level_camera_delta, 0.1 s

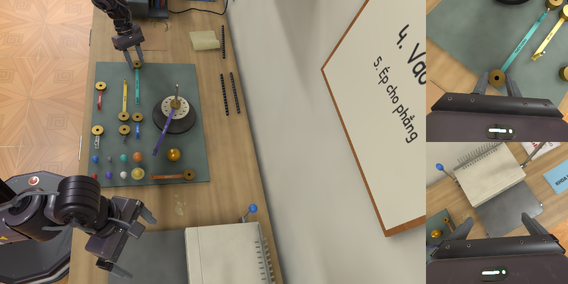R -46 703 141, 45 88 -16, -32 -1 -95, 110. L -155 957 903, 32 86 -39, -77 0 -64, 37. Base. Camera 984, 14 85 50, 99 -16 0

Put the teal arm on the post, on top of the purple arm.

R500500500 L502486498500500500487 B500500500
